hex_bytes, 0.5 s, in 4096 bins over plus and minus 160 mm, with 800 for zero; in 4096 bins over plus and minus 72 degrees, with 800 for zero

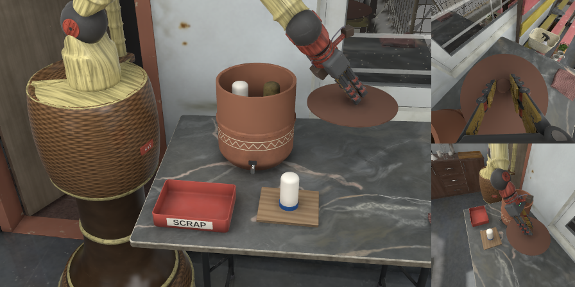R 339 623 1186, 56 77 31, 48 1 -88, 35. Camera 890, -2 55 84, 100 4 0

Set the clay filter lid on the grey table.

491863C9281E7FC7D3FFF
